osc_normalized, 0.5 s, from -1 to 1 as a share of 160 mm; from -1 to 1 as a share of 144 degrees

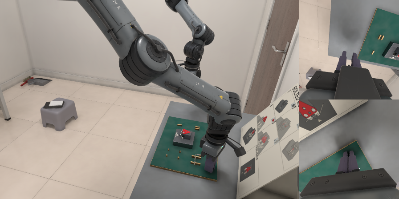R 477 -170 23, 0 0 -100, -41 -91 0, 6. L 362 202 122, 0 0 -100, 0 -100 0, 20. Base. Camera 380 -804 629, -18 85 -49, 97 22 3

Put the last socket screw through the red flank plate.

[-0.056, 0.066, 0.095, 0.000, -0.003, 0.070, 1.00, 0.000, 0.000, 0.000, 0.000, 0.000, 0.000, 0.58, 0.000, 0.000, 0.000]
